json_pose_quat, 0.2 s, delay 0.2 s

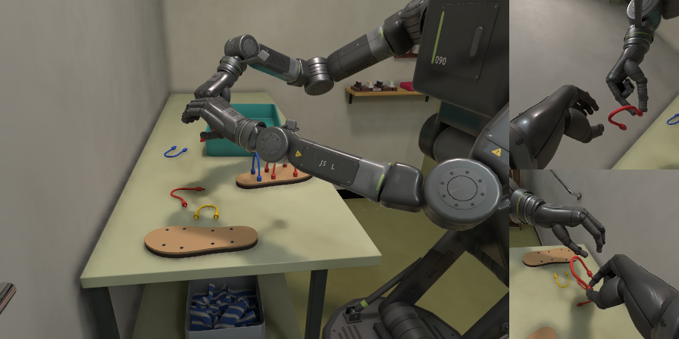R 575 -164 193, 5 21 -98, 80 58 16, 0, tips 15 35 124, 16 55 125, 6 45 62, -10 43 56, -22 42 51. L 611 -88 219, 60 -63 -50, -38 32 -87, 27, tips 15 -25 125, 21 -68 125, 4 -68 125, -12 -68 122, -28 -71 109. Base. Camera 607 661 454, -15 -89 -42, -99 16 1
{"right": {"position": [0.575, -0.164, 0.193], "rotation": [0.025, -0.445, -0.889, -0.103], "gripper": 0.000, "thumb": [0.015, 0.035, 0.124], "index": [0.016, 0.055, 0.125], "middle": [0.006, 0.045, 0.062], "ring": [-0.010, 0.043, 0.056], "little": [-0.022, 0.042, 0.051]}, "left": {"position": [0.611, -0.088, 0.219], "rotation": [0.172, -0.344, 0.794, -0.471], "gripper": 0.027, "thumb": [0.015, -0.025, 0.125], "index": [0.021, -0.068, 0.125], "middle": [0.004, -0.068, 0.125], "ring": [-0.012, -0.068, 0.122], "little": [-0.028, -0.071, 0.109]}, "base": [0.000, 0.000, 0.000]}

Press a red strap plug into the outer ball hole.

{"right": {"position": [0.575, -0.165, 0.193], "thumb": [0.017, 0.047, 0.120], "index": [0.018, 0.043, 0.120]}, "left": {"position": [0.600, -0.103, 0.190], "rotation": [0.130, -0.379, 0.785, -0.473], "ring": [-0.012, -0.069, 0.122], "little": [-0.027, -0.071, 0.109]}}
